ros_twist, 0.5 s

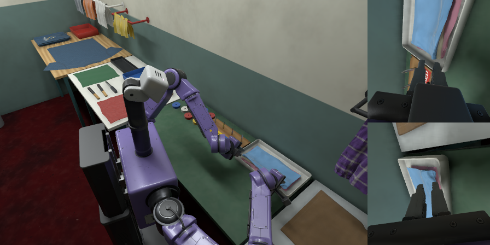R 556 -211 67, 71 20 -68, -65 -18 -74, 16. L 497 8 70, 70 20 -68, -65 -20 -73, 16. Base. Camera -2 -633 887, 25 73 -63, 94 -35 -3

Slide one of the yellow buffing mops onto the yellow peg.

right_twist: {linear: {x: -0.104, y: -0.031, z: 0.050}, angular: {x: -0.03, y: 0.46, z: -0.13}}
right_gripper: {position: 0.056}
left_twist: {linear: {x: -0.056, y: 0.142, z: 0.045}, angular: {x: -0.32, y: 0.31, z: 0.20}}
left_gripper: {position: 0.043}
cmd_vel: {linear: {x: 0.000, y: 0.000}, angular: {z: 0.000}}
